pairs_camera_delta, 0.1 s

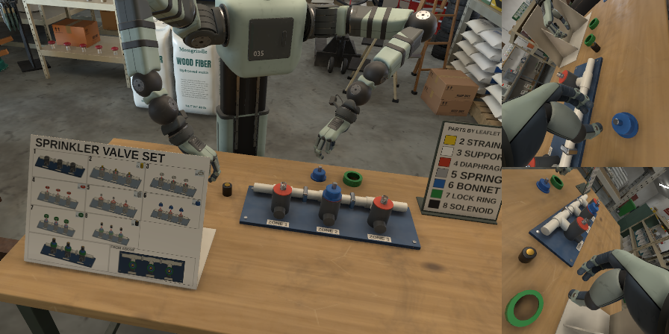R -122 21 951, -5 81 59, 94 23 -24, 26, tips 12 20 104, 20 58 105, 5 58 105, -8 34 55. L 226 -44 1112, -5 82 58, 76 -34 55, 26, tips 12 -20 104, 20 -58 105, 5 -59 105, -8 -34 55. Base. Camera 707, 4 -81 -58

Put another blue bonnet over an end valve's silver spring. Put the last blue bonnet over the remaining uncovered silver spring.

R: position x=-53 y=+0 z=+6 rotation rx=+0.1 ry=+0.0 rz=+0.1 grip=+1 thumb thumb_x=+0 thumb_y=+0 thumb_z=+0 index index_x=+0 index_y=+0 index_z=+0 middle middle_x=+0 middle_y=+0 middle_z=+0 ring ring_x=+0 ring_y=+0 ring_z=+0 | L: position x=+0 y=-3 z=+13 rotation rx=+0.3 ry=+0.1 rz=+0.0 grip=+1 thumb thumb_x=+0 thumb_y=+0 thumb_z=+0 index index_x=+0 index_y=+0 index_z=+0 middle middle_x=+0 middle_y=+0 middle_z=+0 ring ring_x=+0 ring_y=+0 ring_z=-1 | base forward=+0 left=+0 turn_left=+0.0
